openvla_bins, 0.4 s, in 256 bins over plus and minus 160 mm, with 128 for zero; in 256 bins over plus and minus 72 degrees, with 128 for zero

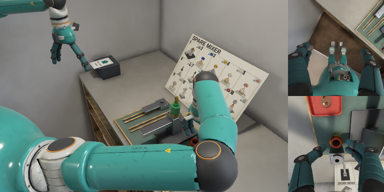R 186 146 809, 2 78 62, -50 -53 68, 49, tips 0 -34 146, 12 32 147, -12 32 147. L -278 -125 864, 3 78 62, 89 26 -37, 126, tips 0 75 145, 12 -74 147, -12 -74 147. Base. Camera 714, -3 -78 -62

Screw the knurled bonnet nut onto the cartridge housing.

128 145 141 128 128 128 99 128 128 128 128 128 128 128 128 128 128 128 128 128 128 128 255 128 128 128 128 128 128 128 128 128 128 128 128
